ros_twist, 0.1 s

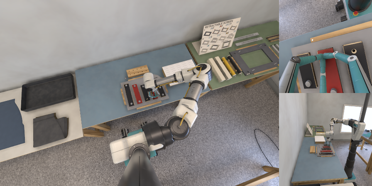R 359 -280 40, -21 -22 -95, 68 67 -31, 5, tips 0 -10 202, 6 -5 197, -7 -5 198. Base. Camera 24 -19 1141, 35 -11 -93, -30 -95 0

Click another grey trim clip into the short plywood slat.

twist: {linear: {x: 0.000, y: 0.000, z: 0.000}, angular: {x: 0.00, y: 0.00, z: 0.00}}
gripper: {position: 0.000}
thumb: {thumb_x: 0.000, thumb_y: 0.000, thumb_z: 0.000}
index: {index_x: 0.000, index_y: 0.000, index_z: 0.000}
middle: {middle_x: 0.000, middle_y: 0.000, middle_z: 0.000}
cmd_vel: {linear: {x: 0.000, y: 0.000}, angular: {z: 0.00}}
